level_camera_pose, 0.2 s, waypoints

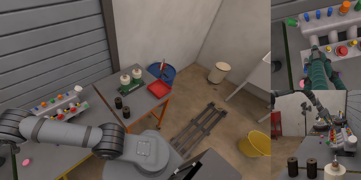R -666 719 296, -35 82 45, 43 -29 86, 27. Base. Camera 1712, 0 76 65, 100 0 0
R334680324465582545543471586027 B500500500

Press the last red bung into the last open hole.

R334681324465582545543471586001
